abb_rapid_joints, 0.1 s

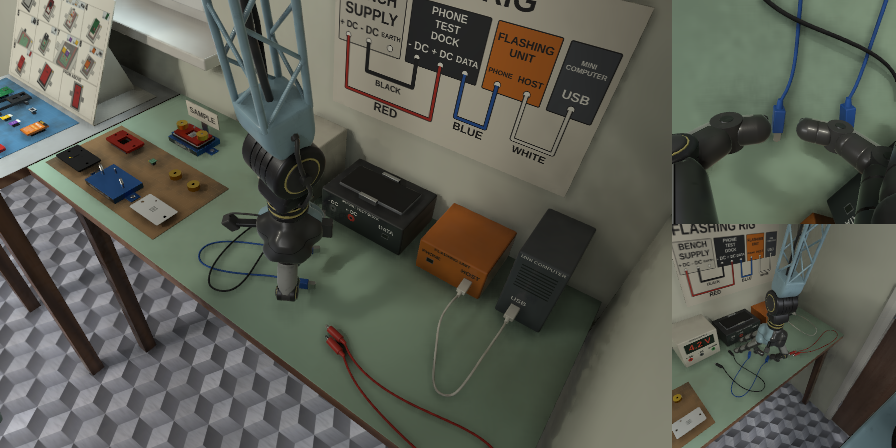R joints 15 44 10 126 -3 5 -47, 589 -31 34, 11 9 -99, 75 65 14, 22, tips 0 -24 158, 30 121 160, 0 21 160, -30 124 157. Torso joints 579. Camera 248 -457 676, 52 50 -69, 71 -70 3
MoveAbsJ [15.0,43.8,9.5,126.0,-2.6,5.2,-46.5], vmax, fine, tool0;
g_MoveTo 21.8;
Set_thumb [0.0,-23.7,157.5];
Set_index [30.3,121.0,160.2];
Set_middle [0.0,21.4,159.8];
Set_ring [-30.3,124.2,157.3];
Set_torso [579.3];

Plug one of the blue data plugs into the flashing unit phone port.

MoveAbsJ [14.2,43.8,8.8,126.0,-2.5,5.2,-46.2], vmax, fine, tool0;
Set_thumb [0.0,-24.0,157.6];
Set_index [30.3,124.4,156.7];
Set_middle [0.0,20.9,159.9];
Set_ring [-30.3,123.9,157.6];
